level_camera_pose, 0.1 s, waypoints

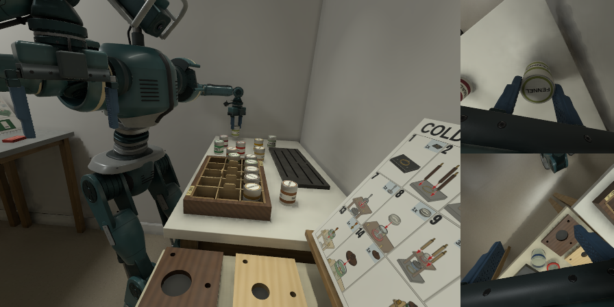R -259 84 362, -1 100 0, 65 0 76, 110. L 50 263 1311, 0 100 -1, 75 0 66, 48. Base. Camera 347, 2 32 95, 100 -5 0
R435521341499600500565500576110 L512566578500600499575500566048 B500500500

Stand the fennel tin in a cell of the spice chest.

R435521340 L513554575500600499576500566040
